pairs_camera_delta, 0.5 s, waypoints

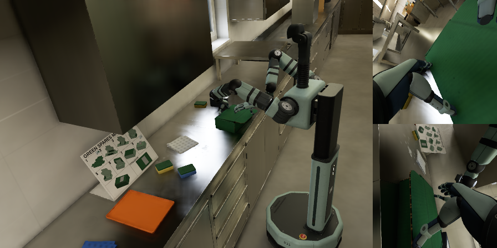R 389 -71 2030, -29 62 73, -95 -13 -27, 81, tips 12 -31 88, 18 103 96, 3 103 97, -11 104 94. L 272 -89 2141, 8 85 51, -60 46 -66, 81, tips 12 21 98, 17 -100 99, 3 -101 99, -11 -101 96. Base. Camera 1975, -14 -87 -48

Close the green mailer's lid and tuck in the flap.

R: position x=+1 y=+21 z=+15 rotation rx=+4.0 ry=-2.8 rz=+4.0 thumb thumb_x=-1 thumb_y=-2 thumb_z=-1 index index_x=+0 index_y=+0 index_z=-1 middle middle_x=+0 middle_y=+0 middle_z=+0 ring ring_x=+0 ring_y=+0 ring_z=+0 | L: position x=+0 y=+3 z=+1 rotation rx=+0.2 ry=+0.0 rz=-0.1 thumb thumb_x=+0 thumb_y=+0 thumb_z=-1 index index_x=+1 index_y=-4 index_z=-5 middle middle_x=+0 middle_y=+0 middle_z=+0 ring ring_x=+0 ring_y=+0 ring_z=+0 | base forward=+0 left=+0 turn_left=+0.0
